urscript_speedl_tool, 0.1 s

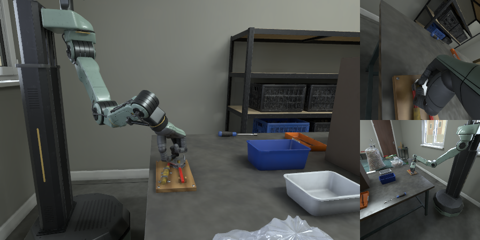R -25 331 776, 12 99 -8, 58 -1 81, 0, tips 22 42 128, 25 68 130, 8 53 89, -13 49 79. Base. Camera 361, 0 22 98, 100 -1 0

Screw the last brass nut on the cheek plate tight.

speedl(in_tool([0.000, 0.000, 0.000, -0.02, 0.01, 0.56]), a=5)
rq_move(255)
set_thumb([0.000, 0.012, -0.006])
set_index([0.000, -0.012, -0.008])
set_middle([0.000, 0.000, 0.000])
set_ring([0.000, 0.000, 0.000])
set_base([0.000, 0.000, 0.00])
